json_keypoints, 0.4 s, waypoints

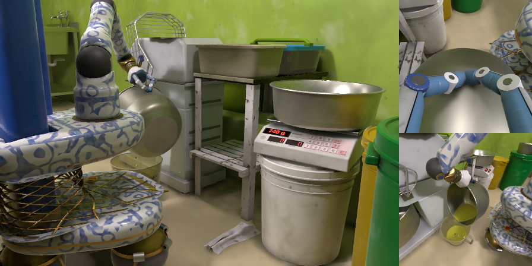R 391 204 559, -5 -86 -51, -86 30 -42, 0, tips 0 -6 141, 6 2 142, -9 4 148. Camera -414 -1027 769, 64 72 -26, 75 -66 1
{"arm": {"points": [397.0, 307.4, 620.4, 399.4, 201.5, 563.2, 382.2, 207.5, 554.9], "thumb": [0.0, -6.4, 140.7], "index": [5.6, 2.3, 142.0], "middle": [-8.9, 4.0, 147.6]}}

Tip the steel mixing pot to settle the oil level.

{"arm": {"points": [390.7, 272.1, 620.4, 398.8, 170.4, 555.3, 372.1, 181.0, 542.9], "thumb": [0.0, 3.0, 134.5], "index": [-12.4, -7.5, 128.1], "middle": [20.2, -11.5, 123.3]}}
